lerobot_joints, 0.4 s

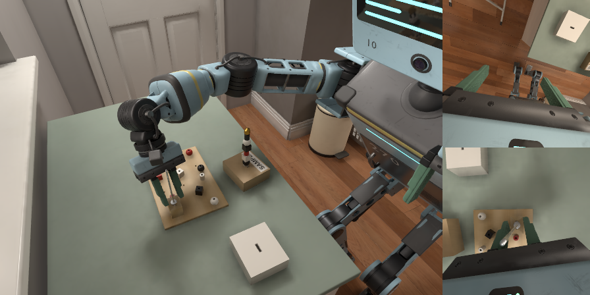R joints 139 26 -99 47 -56 88 -75, 687 -198 67, -5 42 -91, 99 12 0, 30. L joints 166 42 -82 100 127 -115 69, 420 206 278, 0 0 -100, 0 -100 0, 110. Torso joints 233. Base. Camera 778 251 617, -34 -66 -67, -88 48 -3
{"right_j1.pos": 138.9, "right_j2.pos": 25.6, "right_j3.pos": -98.6, "right_j4.pos": 47.3, "right_j5.pos": -55.8, "right_j6.pos": 88.1, "right_j7.pos": -74.8, "right_grip.pos": 27, "left_j1.pos": 165.7, "left_j2.pos": 41.7, "left_j3.pos": -82.2, "left_j4.pos": 100.3, "left_j5.pos": 127.3, "left_j6.pos": -115.0, "left_j7.pos": 69.3, "left_grip.pos": 100, "t1.pos": 233.2, "forward.pos": 0.0, "left.pos": 0.0, "turn_left.pos": 0.0}

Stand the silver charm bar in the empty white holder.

{"right_j1.pos": 138.7, "right_j2.pos": 25.6, "right_j3.pos": -98.6, "right_j4.pos": 47.3, "right_j5.pos": -55.9, "right_j6.pos": 87.9, "right_j7.pos": -74.9, "right_grip.pos": 0, "left_j1.pos": 165.7, "left_j2.pos": 41.7, "left_j3.pos": -82.2, "left_j4.pos": 100.3, "left_j5.pos": 127.3, "left_j6.pos": -115.0, "left_j7.pos": 69.3, "left_grip.pos": 100, "t1.pos": 233.2, "forward.pos": -0.1, "left.pos": 0.0, "turn_left.pos": 0.0}
